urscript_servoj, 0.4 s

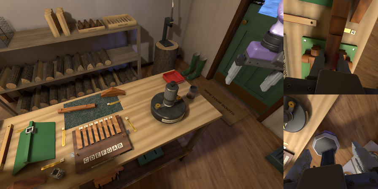R joints 169 20 8 93 8 -95 50, 480 -300 1208, 0 0 -100, -22 -97 0, 94. L joints 160 28 -78 110 35 -48 -144, 143 648 970, 1 -1 -100, -87 -50 0, 28. Torso joints 773. Base. Camera 129 8 1489, 68 7 -73, 10 -100 0
servoj([2.9573, 0.3470, 0.1386, 1.6260, 0.1322, -1.6579, 0.8749]) # right
rq_move(0) # right
servoj([2.7905, 0.4917, -1.3692, 1.9143, 0.6142, -0.8437, -2.5154]) # left
rq_move(178) # left
set_torso([0.773])
set_base([0.000, 0.000, 0.0000])

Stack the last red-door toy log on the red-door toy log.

servoj([2.9583, 0.3467, 0.1385, 1.6272, 0.1315, -1.6572, 0.8751]) # right
servoj([2.8016, 0.7014, -1.5897, 1.6333, 0.7422, -1.0145, -2.6786]) # left
rq_move(204) # left
